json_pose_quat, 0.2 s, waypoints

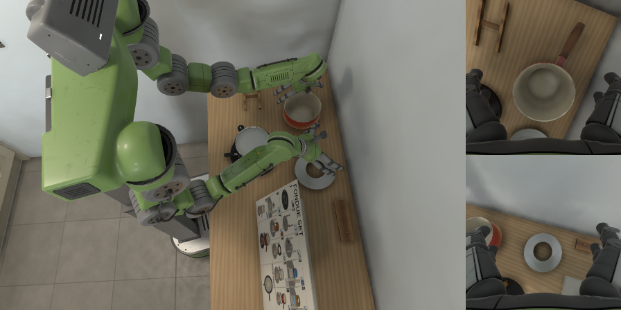R 571 -111 999, 70 7 -71, 10 -99 0, 126, tips 18 -89 137, 18 88 137, -18 88 137, -18 -88 137. L 586 206 910, -2 29 -96, 100 9 1, 126, tips 19 97 131, 18 -97 132, -18 -97 132, -18 94 133. Base. Camera 258 -498 2040, -1 40 -91, 96 -24 -11
{"right": {"position": [0.571, -0.111, 0.999], "rotation": [0.021, -0.922, -0.047, -0.383], "gripper": 0.126, "thumb": [0.018, -0.089, 0.137], "index": [0.018, 0.088, 0.137], "middle": [-0.018, 0.088, 0.137], "ring": [-0.018, -0.088, 0.137]}, "left": {"position": [0.586, 0.206, 0.910], "rotation": [0.108, -0.667, -0.730, -0.102], "gripper": 0.126, "thumb": [0.019, 0.097, 0.131], "index": [0.018, -0.097, 0.132], "middle": [-0.018, -0.097, 0.132], "ring": [-0.018, 0.094, 0.133]}, "base": [0.000, 0.000, 0.000]}

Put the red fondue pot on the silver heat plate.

{"right": {"index": [0.018, 0.089, 0.137], "middle": [-0.018, 0.088, 0.138], "ring": [-0.018, -0.088, 0.138]}, "left": {"position": [0.589, 0.189, 0.900], "rotation": [0.071, -0.578, -0.811, -0.053], "thumb": [0.019, 0.096, 0.130], "ring": [-0.018, 0.097, 0.131]}}
